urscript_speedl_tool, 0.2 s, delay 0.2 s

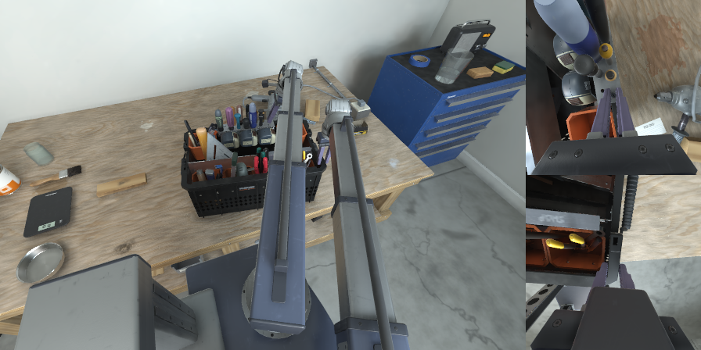R 237 695 626, 0 100 0, 99 0 16, 21. L 32 680 867, -35 94 -2, -7 -1 100, 9. Camera 934, 0 78 62, 100 0 0

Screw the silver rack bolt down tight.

speedl(in_tool([0.000, 0.000, 0.000, 0.00, 0.00, 0.00]), a=5) # right
rq_move(198) # right
speedl(in_tool([0.001, 0.002, 0.001, -0.22, 0.00, 0.60]), a=5) # left
rq_move(255) # left
